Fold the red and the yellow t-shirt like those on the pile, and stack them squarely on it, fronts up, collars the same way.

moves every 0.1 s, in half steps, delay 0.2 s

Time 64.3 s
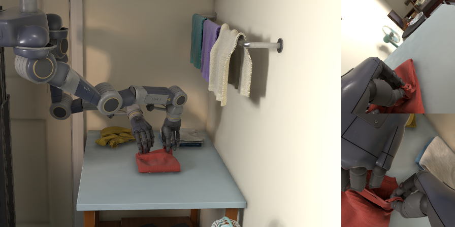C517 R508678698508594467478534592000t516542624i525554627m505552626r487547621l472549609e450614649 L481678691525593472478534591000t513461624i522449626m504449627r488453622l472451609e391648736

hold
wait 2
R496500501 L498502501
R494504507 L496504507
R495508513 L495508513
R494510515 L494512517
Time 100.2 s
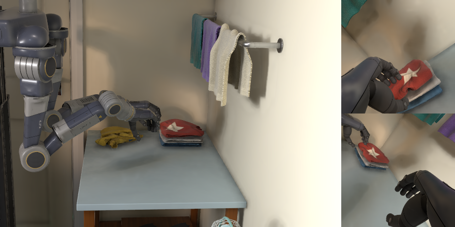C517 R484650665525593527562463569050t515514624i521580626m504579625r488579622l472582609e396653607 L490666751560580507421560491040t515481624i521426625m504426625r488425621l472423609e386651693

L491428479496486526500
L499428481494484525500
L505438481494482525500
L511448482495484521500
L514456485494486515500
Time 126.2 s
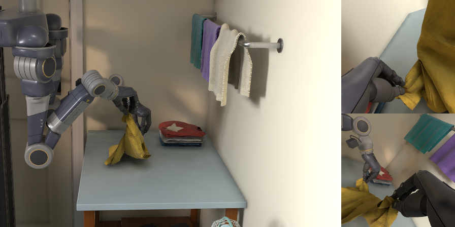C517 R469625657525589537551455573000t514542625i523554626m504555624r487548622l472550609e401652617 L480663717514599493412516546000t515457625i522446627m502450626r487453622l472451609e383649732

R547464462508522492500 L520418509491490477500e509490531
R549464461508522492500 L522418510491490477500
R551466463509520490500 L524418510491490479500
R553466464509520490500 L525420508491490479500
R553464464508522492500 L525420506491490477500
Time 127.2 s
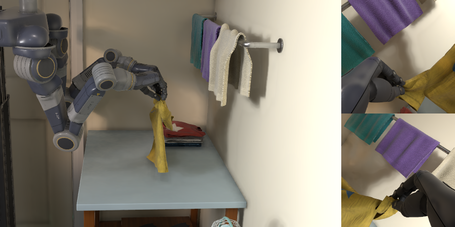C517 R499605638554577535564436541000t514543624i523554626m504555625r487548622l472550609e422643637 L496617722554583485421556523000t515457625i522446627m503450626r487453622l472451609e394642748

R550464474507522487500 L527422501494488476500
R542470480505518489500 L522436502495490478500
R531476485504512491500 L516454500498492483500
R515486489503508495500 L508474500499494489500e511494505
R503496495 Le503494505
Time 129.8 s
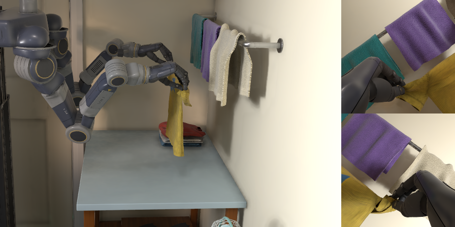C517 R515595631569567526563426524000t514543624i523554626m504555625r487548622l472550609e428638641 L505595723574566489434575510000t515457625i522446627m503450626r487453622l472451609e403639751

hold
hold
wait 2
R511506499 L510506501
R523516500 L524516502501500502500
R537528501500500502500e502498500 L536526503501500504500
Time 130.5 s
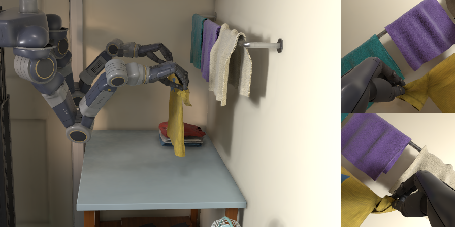C517 R515595631569567526563426524000t514543624i523554626m504555625r487548622l472550609e428638641 L505595723574566489434575510000t515457625i522446627m503450626r487453622l472451609e403639751

R547536502497500503500e506496501 L545534503
R549538502497500503500e507496498 L548538506501500502500
R545538501499500504500e505498495 L546540506501500504500
R539542502499500504500e503500495 L540542504501500504500
R534548503499500504500e501504496 L534546503501500504500
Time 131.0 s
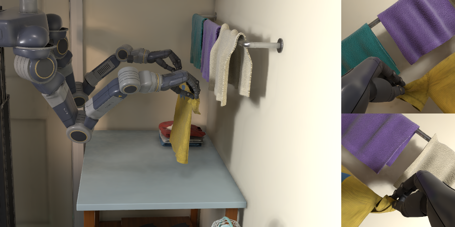C517 R526603631567569526565428525000t514543624i523554626m504555625r487548622l472550609e429638640 L516603724572569489432573511000t515457625i522446627m503450626r487453622l472451609e406638751

R529552501499502506500 L528550503500500506500
R521554499496502507500 L522554502502500509500
R503556497496500509500 L504554499501500511500
R483554496495500511500 L483552496501498511500
R466550495495500511500 L467550494503498511500
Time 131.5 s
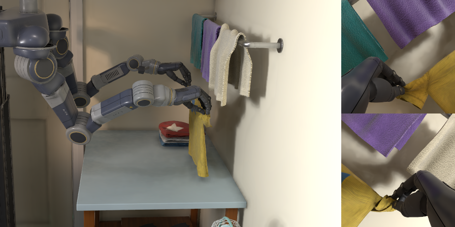C517 R536619632562574524569433527000t514543624i523554626m504555625r487548622l472550609e428640638 L526618725567574490427567512000t515457625i522446627m503450626r487453622l472451609e407639749

R458544495495500511500 L458546494503500513500
R454542494495500511500 L454542494503500513500
R452542494495500513500e459518483 L452542494503500513500
R452540494497500514500 L452540494501500513500
R450540493497500512500 L450540493501500513500e462516470
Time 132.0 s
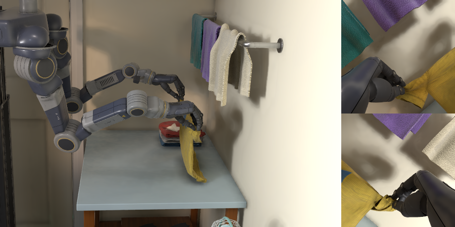C517 R526633631554582520576442530000t514543624i523554626m504555625r487548622l472550609e416646632 L515632724558581492420558512000t515457625i522446627m503450626r487453622l472451609e397645742

R450540493496500509500 L450540493503500513500
R452538494496500509500 L452538494503500511500
R452540494497500512500 L452540492501502511500
R452542494497500514500 L452542494501500513500
R452542494495500513500 L452542494502500515500
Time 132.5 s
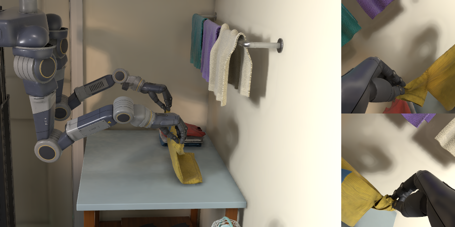C517 R512644630545588517582452532000t514543624i523554626m504555625r487548622l472550609e402652618 L502644723548587493414549513000t515457625i522446627m503450626r487453622l472451609e386651728

R452540492495500513500 L454542494502500515500
R454542494495500513500 L454542494502500515500
R454544494495500513500 L454542494503500513500
R454544494495500511500 L454542493503500513500
R454542494497500512500 L454542493503500513500
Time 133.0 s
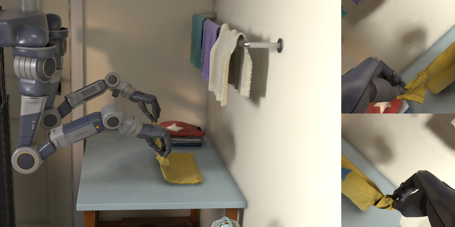C517 R499656628534593513587464534000t514543624i523554626m504555625r487548622l472550609e391651593 L489656721537593494408537514000t515457625i522446627m503450626r487453622l472451609e384652698

R464532497498500510500 L462534496501502511500
R475520500496500507500 L473524499502502509500
R485510500 L485512500
hold
hold
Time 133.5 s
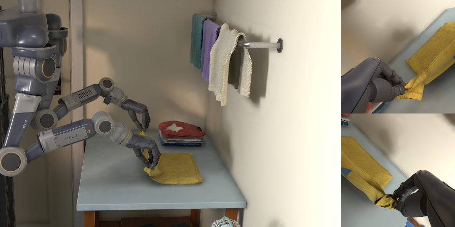C517 R489666627526596509590473535000t514543624i523554626m504555625r487548622l472550609e385647582 L479665720528596496405528515000t515457625i522446627m503450626r487453622l472451609e384648684

hold
hold
R498500501
R499500504 L499500504
hold
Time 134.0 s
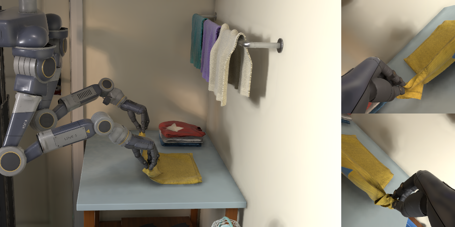C517 R489666627525596509590473535000t514543624i523554626m504555625r487548622l472550609e385647582 L479666720528596496405528515000t515457625i522446627m503450626r487453622l472451609e384648684

R498498501
hold
hold
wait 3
R492506500500500502500 L492506500500500502500
R484514500499500504500e495492480 L484514498501500504500
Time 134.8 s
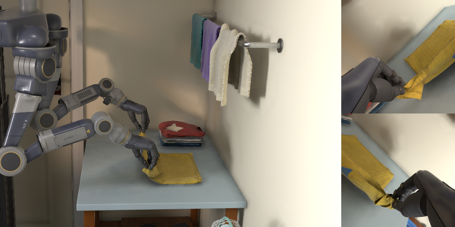C517 R489666627525596509590473535000t514543624i523554626m504555625r487548622l472550609e385648583 L479666721528596496405528515000t515457625i522446627m503450626r487453622l472451609e384648685

R476522498499500506500 L476522496500500508500
R470526496498500510500 L470526496501500511500e500486467
R468530496495500511500 L468530498501500511500e498484467
R468530496495500511500 L469530498501500511500e494488474
R470530496495500511500 L470530496503500511500
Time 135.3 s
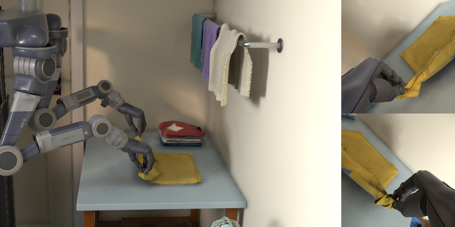C517 R484671627520598508591479535000t514543624i523554626m504555625r487548622l472550609e383645577 L474671720521598497404522515000t515457625i522446627m503450626r487453622l472451609e383645678

R469530498495500511500 L470530496503500513500
R469530498495500511500 L470530496501500513500
R469528498495500511500 L469530498501500513500
R476524498496500509500 L476524498501500511500
R482518497498500508500 L482518499502500509500
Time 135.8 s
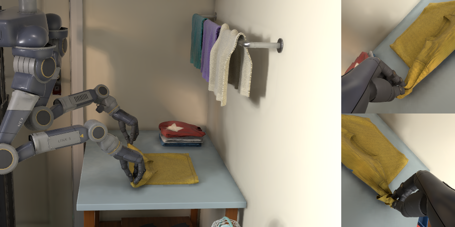C517 R476679626510599504593489536000t514543624i523554626m504555625r487548622l472550609e381643574 L466679719512599498402512515000t515457625i522446627m503450626r487453622l472451609e382643673

hold
R496502501
hold
L498500501
hold
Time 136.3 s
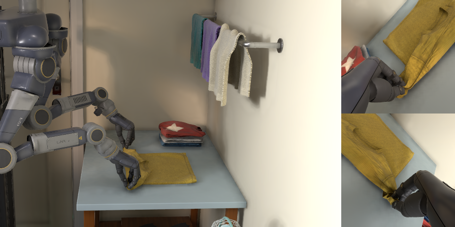C517 R472683626505600502593495536000t514543624i523554626m504555625r487548622l472550609e380642573 L462683719505600499401505515000t515457625i522446627m503450626r487453622l472451609e381642672

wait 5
Rt505531484i497481491m501493496r500501500 Lt504467484i497522491m502509495r500499500
Rt504516492i498492496m500500499r500508501l499507501 Lt502483492i498511495m501500497r500492500l499494501
Rt502493499i499508499m500511500r499520502l499518501 Lt501508499i499492500m501491498r499485501l498482501
Rt503478501i500515500m500515501r500520500l500520500 Lt501516499i499483498m501480499r499478500l499480500
Rt503476501i500517499m500515501r501513499l501513499 Lt500525500i499483498m501481500r500482500l501481499
Rm500508501r501507498l501507499 Lt499519500r501490499l502490499
Rt500494500m500502500r500504499l501505499 Lt499509500i500496500r501496499
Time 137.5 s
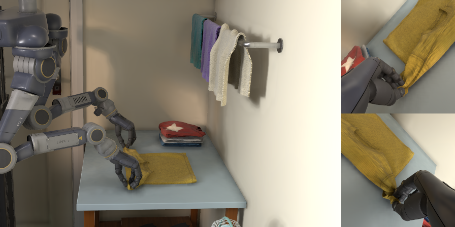C517 R472683626505600502593495536011t515537624i521561626m504565625r487565623l471566610e380642573 L462683719505600499401505515007t516462624i521439626m504441624r487439623l471436610e381642672

Rt499500500i500501500 Lt500501500m500499500
R498498500 Lr500499500
R499498498t500501500 L498498501
R499496496 L499496504
R499494496 L499494506
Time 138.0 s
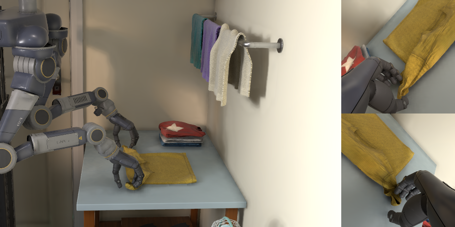C517 R472683625504600502593495536036t515521624i521572625m504572626r487572621l472575609e380642573 L462683719505600499401505515036t515479624i521428625m504428625r487428621l473426609e381642672

R500492494 L498492508
R500486492 L498488510
R500480494 L498480510
R501470496 L499470506e507506506
R502460500 L501460502
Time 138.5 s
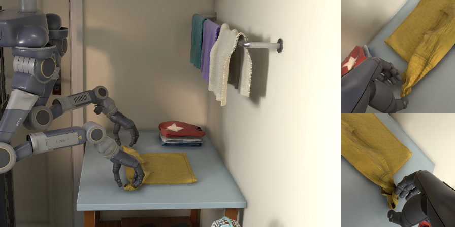C517 R472681623505600502593495536036t515521624i521572625m504572626r487572621l472575609e379642573 L462681721505600499401505515036t515478624i521428625m504428625r487428622l473426609e382643674

R504454507 L505454497
R505454512e523516522 L508454492
R507458512 L509460490
R506468510 L506470491
R500484506 L503484497
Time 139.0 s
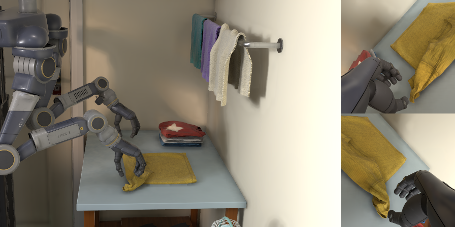C517 R473671624505600502593495536036t515521624i521572625m504572626r487572621l472575609e383644576 L463671720505600500401505515036t515478624i521428625m504428625r487428622l473426609e383645678

hold
hold
hold
L498500500
Le495500505
Le488504515
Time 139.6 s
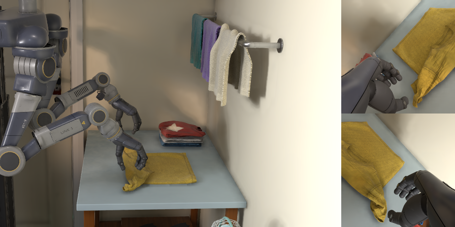C517 R474667626505600502593495536036t515521624i521572625m504572626r487572621l472575609e385646580 L464667719505600499401505515036t515478624i521428625m504428625r487428622l473426609e383647681

Rt500501500m500499500l500499500 Lr500501500e486506521
R501500504498502501500t500505500i500496500m500495500r500495500l500495500 L501500496500498502500t500495500i500505500m500504500r500504500l500504500
R508504510497502503500 L506502491501496504500r500504500
R513508516498504508500t500501500i500499500m500499500 L513506483501496511500m500504500
R516510519497506512500t500507498i500497499m500498499r500499500 L519510476500494515500t500496499m500501500
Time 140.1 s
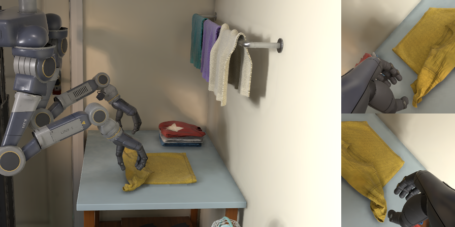C517 R475667626504600501594496535031t515524624i521570625m504569626r487570621l472572609e387648582 L465667718504600499401504514031t515476624i521430625m504430625r487430622l472428609e380648685

R516510525497508512500t500499500i500501500m500499500 L519512474500492516500t501490498i500505499m500502500
R516510527497508512500t500506499i500498500m500497499 L520510472500492516500t500498500i500501500m500500501
R516510525495508513500t501510498i500495499m500497499 L520510472500494516500t500495499i500504499m500502500
R519510523495508513500t501513497i500493499m500496499 L518514471500494516500t499506501i500497500m500500501e535502664
R518512525497506514500t500495501i500501501m500502501 L517514473500492516500m500501500e552486635
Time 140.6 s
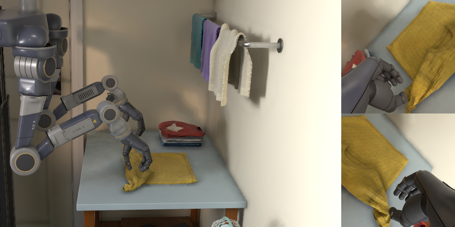C517 R479670632494600499595506530025t515528624i521568625m504567625r487568621l472570609e393652597 L469670712491600500401491509019t516468623i521435625m504433625r487432621l472430609e382652701

R517512523497506514500 L520510470500492516500i500497501m500499500
R517510521495508511500 L520510470500492516500
R517510521495508511500 L520510470500492516500
R514510518498506510500 L517508473500492515500
R511506515498504508500 L513506481499494510500
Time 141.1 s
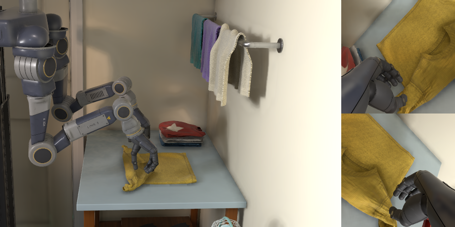C517 R484674639480598495595521522025t515527624i521567626m504567625r487568621l472570609e403651622 L475674704473596500404473502026t515473624i521433625m504432625r487432621l472430609e400648735

R506504510 L507502489
hold
R498498500500502500500 L499498498500500500500
hold
R499500498500500500500 L498500500
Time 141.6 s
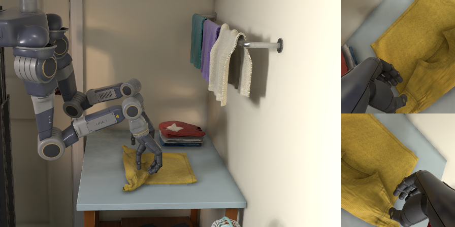C517 R486675642475597495595526519026t515527624i521567626m504567625r487568621l472570609e405650627 L477675700466594499406466498026t515474624i521433625m504432625r487432621l472430609e406646736

R500502502 L498502500
R500504506 L500504498
R503506511 L501508496
R507510514 L503510495
R509514515 L504514493
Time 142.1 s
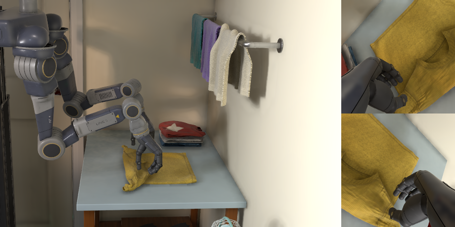C517 R487676642474596495595526518026t515527624i521567626m504567625r487568621l472570609e406650627 L477675700466594499406466498026t515474624i521433625m504432625r487432621l472430609e406646736

R505518514 L501518494
R502520509 L499520496
R499524504 L498520500
R496520501 L496518499
R494514499 L496514499
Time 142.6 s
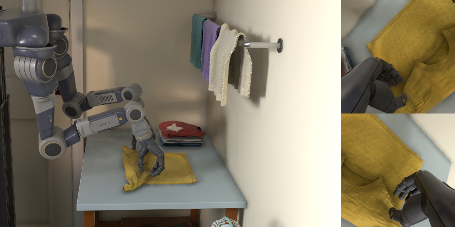C517 R489681646474596495595526518026t515527624i521567626m504567625r487568621l472570609e406649627 L478681699466594499406466498026t515474624i521433625m504432625r487432621l472430609e405647735

R496508499 L496506499
hold
hold
hold
hold
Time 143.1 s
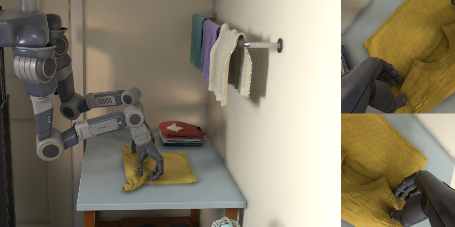C517 R488684646474596495595526518026t515527624i521567626m504567625r487568621l472570609e405650626 L478683698466594499406466498026t515474624i521433625m504432625r487432621l472430609e404647734

L499500498
R499500498
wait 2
Ri500498500m500499500l500499500 Li500501500m500501500r500501500l500501500
R494500499498500508500t500504500i500494500m500495500r500496500l500495500 L494500499501500504500t500496500i500505500m500505500r500505500l500505500
R492500498498500516500e520488536 L490502498500500508500i500505500
R494502500497500518500t500504500i500494500m500494500r500495500l500495500 L492502498500500508500i500506500m500505500r500505500l500505500
R494502500497500514500t500504500i500494500m500494500r500495500l500495500 L492502500500500508500t500497500i500506500m500505500r500505500l500506500
R494500499497500512500i500494500m500494500r500495500l500495500 L494502499500500506500t500497501i500506500m500505500r500505500l500506500
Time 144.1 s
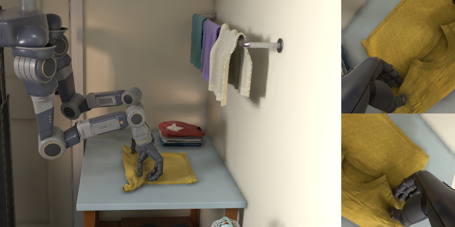C517 R487684646467594494592534518018t515530624i521562626m504563626r487564621l472566609e408648631 L477684698463593499407463498018t515470624i521437626m504437625r487436621l472434609e405647734

R494500499498500510500t500503500i500494499m500494499r500495500l500495500 L494500499501500504500i500506500m500505500r500505500l500506500
R496500499499500506500t500504500i500493499m500494499r500495500l500495500 Lt500496500i500506500m500505500r500505500l500506500
Rm500495500r500495500l500495500 L496500499t500494500i500506500m500505500r500505500l500506500
Rt499504500i500496500m500496500r500495500l500495500 Lt500493500i500507499m500506500r500505500l500506500
R496500499t499504500i500496500m500495500r500495500l501495500 Lt500494500i500507498m500506500r500505500l501506500
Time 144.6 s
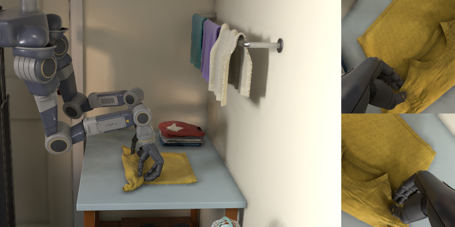C517 R486684646459591492589542517005t516534624i521554625m504555625r487557621l472559609e410647634 L476684698458591499409458498008t515467625i521445626m504443626r487443622l472442610e407646735

Rt500505500i500496499m500495500r500495500l501495500 Lt500493499m500506499r500505500l501505500
Rt500506500i500496499r500495500l500495500 Lt500491499m500505499r500505500
Rr500496500 Lt501489497i499505499m500502499r500504500
Rt501515495i499492497m501495497l500498500 Lt502477491i498512495m501505497
Rt503528488i497485493m501491495 Lt504466484i498519492m501509495
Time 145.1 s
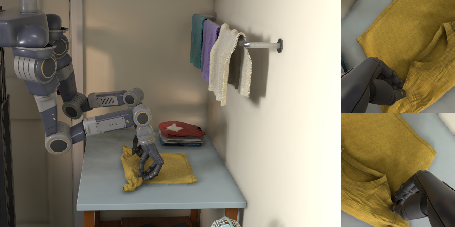C517 R486685646459591492589542517000t515536626i522551626m504550626r487549622l472550609e410647634 L475684698459591499409459498000t515462626i522449626m504450626r487452622l473451610e406646735

Rt504537482i497480491m501488494 Lt505463481i498520490m501510494
Rt504535482 Lt505464482
Ri494483492
Ri496482491 Lm500510495
Ri497481491
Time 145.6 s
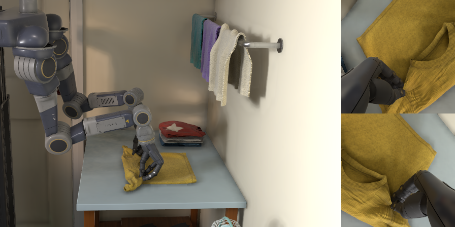C517 R486685646459591492589542517000t515540625i522549625m506549626r487547622l472549609e410647634 L475684698459591499409459498000t515461625i521449626m505450626r487453622l473451610e406646735

hold
Rt504533483
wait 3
Le497506481
Le492512465
Le490512465
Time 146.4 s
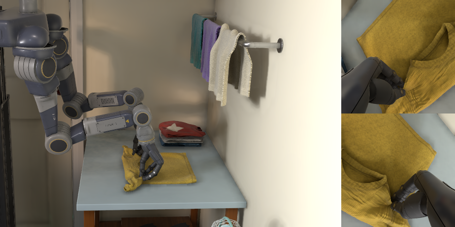C517 R486685646459591492589542517000t515540625i522549625m507549627r487547622l472549609e410647634 L476684698459591499409459498000t515460625i522449626m504451625r487453622l473451610e406647733

Le494510467
Le493508469
R499498498 L498498500e495506472
R496486499501498496500 L496488499501500496500e494504482
R492472498502496492500 L494476499500502492500e490504491
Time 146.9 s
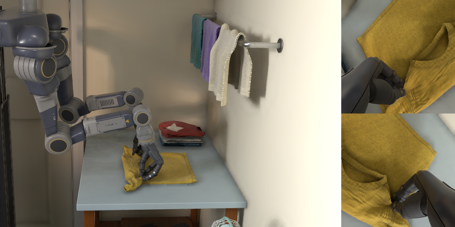C517 R486684646459591492589542517000t515540625i522549625m507549627r487547622l472549609e410647634 L475684698458591499409458498000t515460625i522449626m504451625r487453622l473451610e403650724

R486458497503496488500 L490462499499504487500
R478448497504496483500 L484454500500506484500
R468446496505494479500 L476452498501506480500
R460450494505494479500 L468452496500506477500
R454458493505496479500 L462456494500506477500
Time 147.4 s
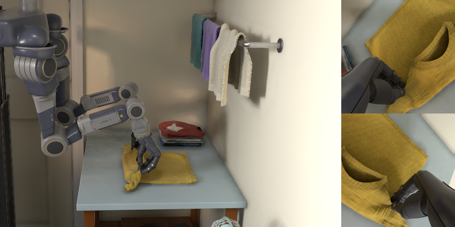C517 R483675645470595493593531521000t515540625i522549625m507549627r487547622l472549609e404650627 L473676698469595501405469501000t515460625i522449626m504451625r487453622l473451610e396652720

R449464491505496479500 L456462495500504477500
R445472490505496479500 L450470493500504477500
R442480491507496479500 L446478492500504477500
R440496491507494479500t504534483 L444494494498504477500
R440512491507494479500 L443510496497506479500
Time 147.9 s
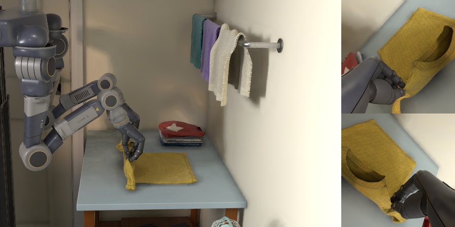C517 R471665644489599496596512526000t515540625i522549625m507549627r487547622l472549609e396653604 L464666697489599500401489506000t515460625i522448626m504451625r487453622l473451610e378652707

R442526491507494479500 L443524496499506479500e375424441
R446536492507494481500 L446534494499508479500e380418478
R450540493507494481500 L451538498499508479500e397420501
R454542494507492481500 L457540499497506479500
R458546495506492483500e486454451 L461546498497506481500
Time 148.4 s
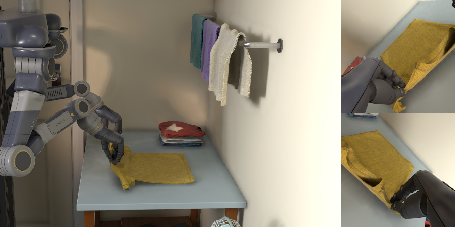C517 R455670641511599503594488532000t515539625i522548625m507549627r487547622l472549609e392635559 L448670695512599498401512512000t515460625i522448626m504451625r487453622l473451610e339630689

R464548497505492487500 L465548499498506485500
R474542497505494489500 L475542500499506487500
R484530498504496493500 L487532501500504492500
R492516498503498497500 L494518500499502496500
hold
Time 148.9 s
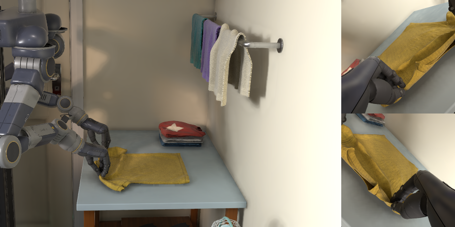C517 R446681641524597509589475537000t515539625i522548625m507549627r487547622l472549609e388628551 L440681695526597496405526517000t515460625i522448626m504451625r487453622l473451610e328621701

hold
hold
R500500502
hold
L501500502
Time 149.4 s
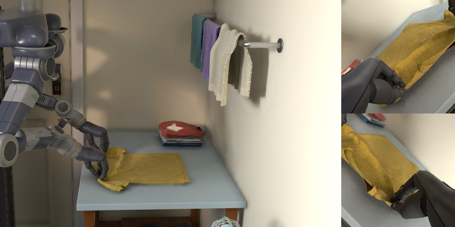C517 R446683640525596511589473537000t515539625i522548625m507549627r487547622l472549609e387627550 L440684695527596495406528518000t515460625i522448626m504451625r487453622l473451610e327621704

hold
hold
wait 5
Li497521491
Rt503525488i498490495m498493495r500505501l499505501 Lt503475488i498513494m501503497r500495500l499495500
Rt501504496i499506500m497507498r500510500l498512501 Lt501496496i499497499m500490500r500490500l498489501
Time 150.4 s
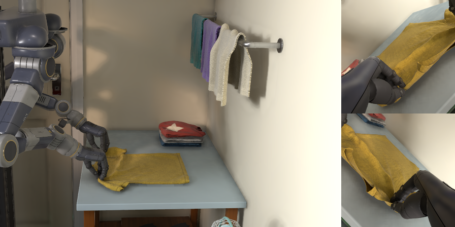C517 R445683641525596511589473537000t515539625i522548625m507549627r487547622l472549609e387627551 L440684695527596495406528518000t515460625i522448626m504451625r487453622l473451610e327621705

Rt500488499i500518500m498520501r500519500l499518500 Lt500513499i499485500m500482500r500482500l499480500
Rt501483500i500519500m499515500l501518499 Lt500517500i499483499r500480501l500485500
Rt500482502i498517500m500514500r501508499l503508499 Lt500518501i500484499m500486500r500487500l501492499
Rt500492501i499507500m500505499r500506500l501506500 Lt500508501i500493500m500494500l501494499
Rt500499500r500504500 Lt500502500i500499500
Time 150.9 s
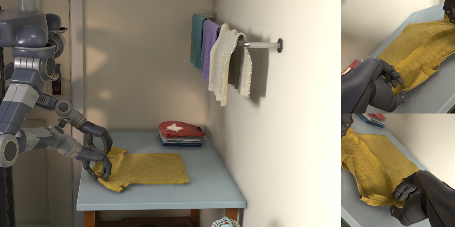C517 R445683641525596511589473537027t515525624i522568625m504567626r487566622l472569609e387627551 L440684695527596495406528518027t515474624i521432625m504433625r487431622l472432610e327621705

Ri500499500
Lt500499500
hold
R498500500
R494500500 L496500501
R494498500 L492498500
R494494500 L492496500
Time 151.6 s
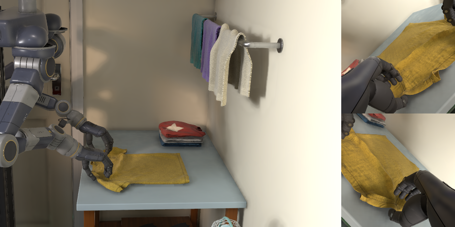C517 R445684640525596511589473537030t515524624i521569625m504570625r487570622l472572610e387627550 L440684695527596495406528518031t515476624i521431625m504430625r487430622l472428609e327621705

R494490500 L494492499
R494486499 L496486499
R496478499 L496476501
R500468500e508494494 L498466501
R508456502 L506456501
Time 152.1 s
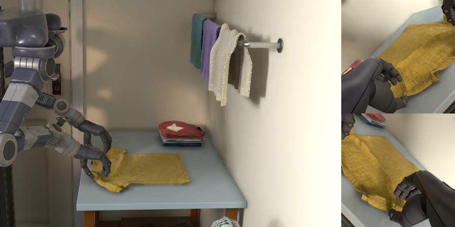C517 R444681640525596511589473537030t515524624i521569625m504570625r487570622l472572610e386626550 L438682695527596495406528518030t515476624i521431625m504430625r487430622l472428609e326619705

R516446504 L516448502
R528444505 L529444501
R538446506e518514509 L536448503
R528466503e515512506 L528466505
R510488502
